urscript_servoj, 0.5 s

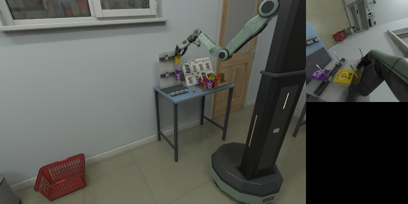R joints -26 35 92 29 -84 -82, 680 395 372, 60 14 -79, -23 97 1, 41, tips 19 16 149, 19 99 151, 8 52 90, -13 48 80. Torso joints 783. Base. Camera -875 985 622, 89 -16 -43, -21 -98 -8
servoj([-0.4535, 0.6169, 1.6054, 0.5041, -1.4594, -1.4274])
rq_move(165)
set_thumb([0.019, 0.016, 0.149])
set_index([0.019, 0.099, 0.151])
set_middle([0.008, 0.052, 0.090])
set_ring([-0.013, 0.048, 0.080])
set_torso([0.783])
set_base([0.000, 0.000, 0.0000])

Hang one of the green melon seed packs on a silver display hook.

servoj([-0.3306, 0.5545, 1.8145, 0.5316, -1.6066, -1.1473])
rq_move(223)
set_thumb([0.019, 0.034, 0.149])
set_index([0.020, 0.079, 0.151])
